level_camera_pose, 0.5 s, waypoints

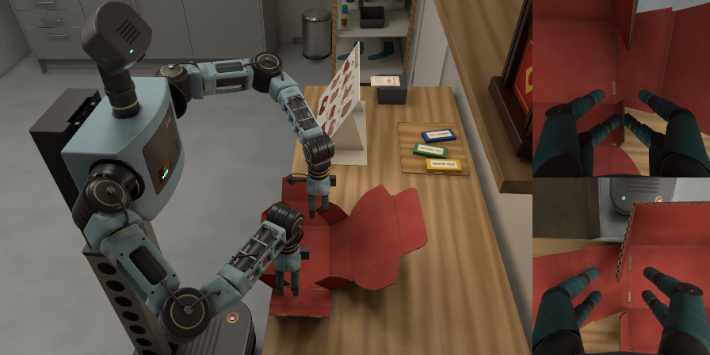R -16 967 695, 0 100 0, 10 0 100, 58, tips 19 -37 131, 19 37 131, -19 38 131, -19 -37 131. L 82 963 944, 0 100 0, 9 0 100, 44, tips 18 30 131, 19 -30 131, -19 -7 129, -19 8 129. Base. Camera 1033, -5 66 75, 100 8 0
R496742424500600500510500600058t500500500i500500500m500500500r500500500 L521741486500600500509500600044t500500500i500500500m500500500r500500500 B500500500

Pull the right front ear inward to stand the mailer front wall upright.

R496742424500600500511500599022t500522500i500484499m500501501r500507501 L521741486500600500509500600043m500516491r500489495
